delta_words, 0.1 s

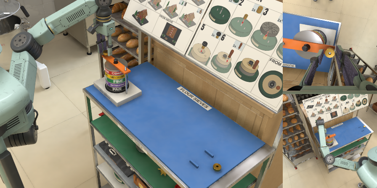R -158 765 1267, 0 100 0, -73 0 68, 37. Camera 962, 0 63 78, 100 0 0

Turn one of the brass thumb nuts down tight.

R right 0 ccw 29
